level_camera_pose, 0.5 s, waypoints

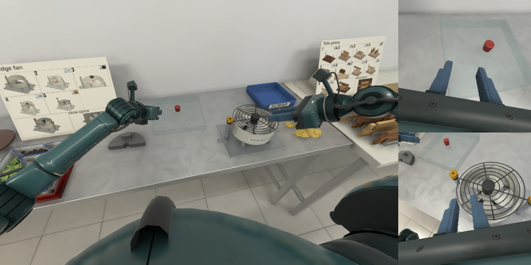R 240 315 376, -59 61 53, 67 1 74, 21. L -187 399 503, 15 61 78, 98 0 -19, 41. Base. Camera 510, 0 72 69, 100 0 0
R560579344441561553567501574021 L453600376515561578598500481041 B500500500

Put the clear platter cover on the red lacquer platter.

L472597391523559577596500472044
